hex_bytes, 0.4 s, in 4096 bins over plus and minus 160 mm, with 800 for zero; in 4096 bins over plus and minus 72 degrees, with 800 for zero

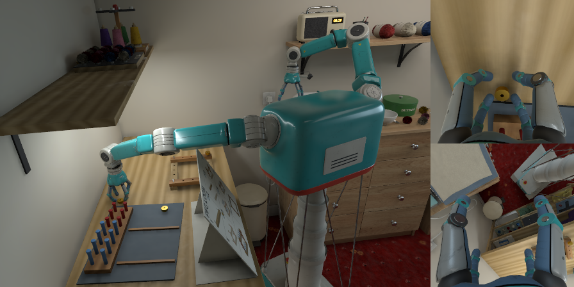R 374 483 1513, 0 100 0, -90 0 -43, 126, tips 0 -73 123, 72 0 123, 0 72 123, -72 0 123. L -457 770 1086, 0 100 0, 63 0 77, 48, tips 0 31 123, 29 0 123, 0 -31 123, -30 0 123. Base. Camera 792, -2 44 90, 100 5 0

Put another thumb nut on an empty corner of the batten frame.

80080080080080080000080080080080080080080080080080080080076176774680080080094580080080080080080080080F7FB800800800800800800
